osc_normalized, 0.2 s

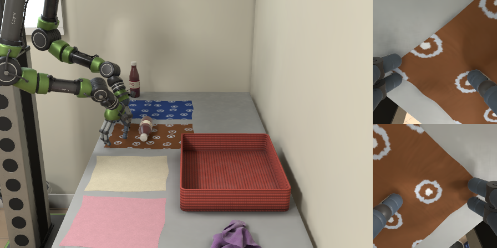R 317 -87 822, -1 -1 -100, -71 -70 1, 71, tips 0 -45 146, 12 44 147, -12 43 147. L 317 99 822, -1 2 -100, 70 -71 -2, 72, tips 0 45 145, 12 -44 147, -12 -44 147. Base. Camera 604 -1844 1587, 0 93 -37, 100 0 0

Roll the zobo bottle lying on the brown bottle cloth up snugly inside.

[0.013, 0.013, -0.016, 0.000, 0.000, 0.000, -0.14, 0.000, 0.000, 0.000, 0.000, 0.000, 0.000, 0.000, 0.000, 0.000, 0.011, -0.009, -0.016, -0.007, -0.006, 0.000, -0.14, 0.000, 0.000, 0.000, 0.000, 0.000, 0.000, 0.000, 0.000, 0.000, 0.000, 0.000, 0.000]
